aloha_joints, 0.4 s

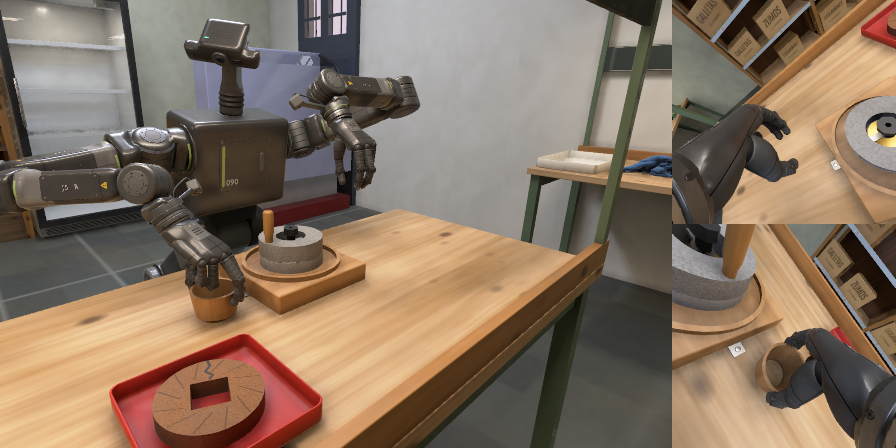R joints 67 81 -57 129 74 -59 22, 430 -280 44, 0 0 -100, 89 46 0, 75, tips 15 6 125, 24 96 126, 6 95 125, -10 41 64, -21 39 57. L joints 126 34 -88 124 80 -91 88, 433 70 200, 0 0 -100, -100 3 0, 40, tips 15 -19 124, 24 -74 126, 6 -74 125, -10 -40 66, -21 -39 60. Torso joints 178. Base. Camera 1059 -586 394, -68 66 -31, 70 72 1
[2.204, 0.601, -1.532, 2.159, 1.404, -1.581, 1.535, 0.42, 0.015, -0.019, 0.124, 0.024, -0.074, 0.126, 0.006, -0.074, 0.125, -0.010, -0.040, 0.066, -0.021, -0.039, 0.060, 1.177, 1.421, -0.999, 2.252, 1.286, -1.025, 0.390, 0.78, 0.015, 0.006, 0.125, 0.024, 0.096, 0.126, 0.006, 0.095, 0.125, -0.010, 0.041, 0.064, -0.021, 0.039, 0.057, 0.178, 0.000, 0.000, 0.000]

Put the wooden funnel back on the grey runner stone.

[2.209, 0.752, -1.532, 2.179, 1.414, -1.566, 1.415, 0.42, 0.015, -0.019, 0.124, 0.024, -0.074, 0.126, 0.006, -0.074, 0.125, -0.010, -0.040, 0.066, -0.022, -0.039, 0.059, 1.190, 1.423, -0.987, 2.252, 1.306, -1.041, 0.384, 0.62, 0.017, 0.037, 0.121, 0.023, 0.079, 0.127, 0.006, 0.077, 0.123, -0.010, 0.041, 0.059, -0.020, 0.039, 0.054, 0.177, 0.000, 0.000, 0.000]
